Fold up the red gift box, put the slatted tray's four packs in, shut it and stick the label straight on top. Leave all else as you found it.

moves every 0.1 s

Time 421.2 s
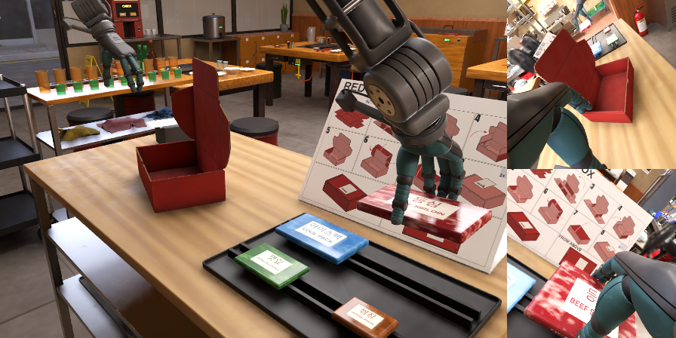C522 R559571395500600500574500567096t514490623i521604625m504601626r487601622e489455397 L408553542500600500417500555096t515513623i524396625m506393625r490460566e359473638

R464502514500503500500t501530504i499487503m501492500e510466497
R465502514500504500500e515471502
R465502515500505500500
R461503516500505500500
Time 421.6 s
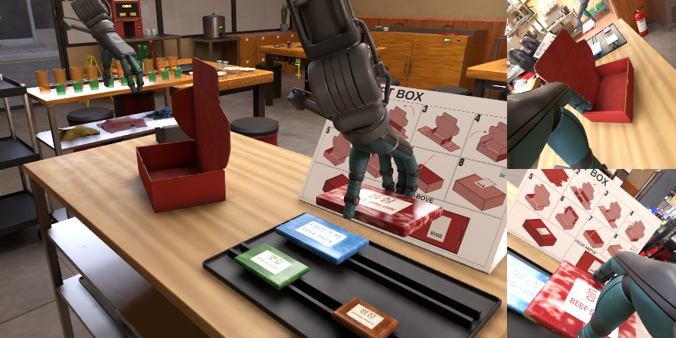C522 R543572401500600500578500563096t514489624i521604625m504601626r488601622e494442398 L408553542500600500417500555096t515513623i524396625m506393625r490460566e359473638

R456503518500505500500
R453502518500506500500t502531504i499488503m500493500e506489503 Le500500501
R452502518500506500500e501494500
R453503519500506500500e499498499
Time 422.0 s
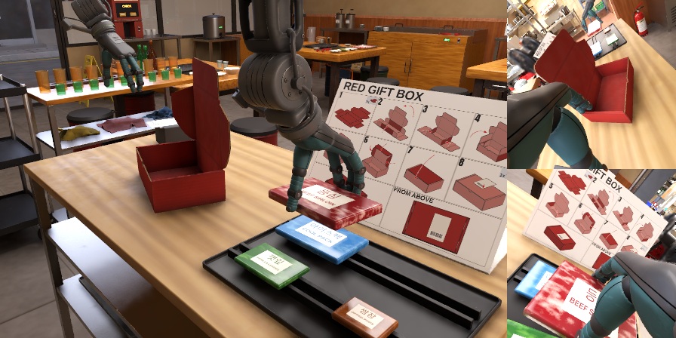C522 R524573409500600500583500556096t515490624i521604625m504601626r488601622e497437399 L408553542500600500417500555096t515513623i524396625m506393625r490460566e359474638

R451504518500505500500e497502498
R451504519500505500500e494506496
R451503520500506500500e492509495
R452503520500506500500
